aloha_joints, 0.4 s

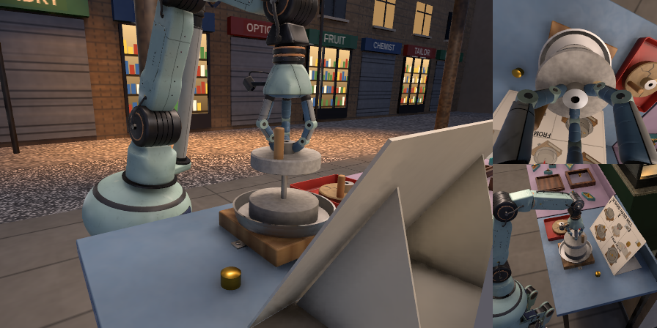R joints 19 4 97 4 68 -70, 412 -132 1011, 0 1 -100, 65 76 1, 30, tips 0 -23 146, 20 12 146, -20 11 146. Torso joints 158. Base. Camera 593 -703 1118, -41 88 -24, 90 43 1
[0.331, 0.072, 1.695, 0.075, 1.187, -1.218, 0.21, 0.000, -0.023, 0.146, 0.020, 0.012, 0.146, -0.020, 0.011, 0.146, 0.158, 0.000, 0.000, 0.000]

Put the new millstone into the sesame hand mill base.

[0.330, 0.078, 1.705, 0.075, 1.170, -1.218, 0.11, 0.000, 0.000, 0.135, -0.006, -0.003, 0.129, 0.008, -0.005, 0.127, 0.158, 0.000, 0.000, 0.000]
